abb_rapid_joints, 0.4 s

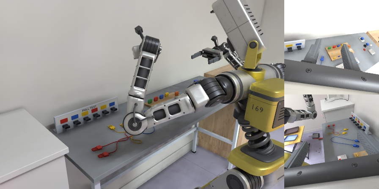R joints 51 40 -21 102 -54 78 -46, 415 -99 1118, -10 98 -18, 99 11 7, 110. L joints 38 60 26 131 -94 91 27, 385 303 1194, 85 -39 -34, -36 -92 15, 46. Torso joints 347. Base. Camera -502 851 1405, 80 -48 -37, -52 -85 0
T_ROB_R: MoveAbsJ [51.2,40.0,-20.9,102.5,-54.4,77.6,-46.0], vmax, fine, tool0;
T_ROB_R: g_MoveTo 110.0;
T_ROB_L: MoveAbsJ [38.4,60.2,25.7,130.9,-93.5,91.0,27.1], vmax, fine, tool0;
T_ROB_L: g_MoveTo 45.9;
Set_torso [346.7];
Set_base [0.0,0.0,0.0];

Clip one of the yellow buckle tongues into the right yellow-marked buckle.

T_ROB_R: MoveAbsJ [51.1,40.0,-20.9,102.5,-54.4,77.6,-46.1], vmax, fine, tool0;
T_ROB_L: MoveAbsJ [37.0,62.7,7.7,126.0,-107.3,89.3,27.9], vmax, fine, tool0;
Set_torso [347.6];
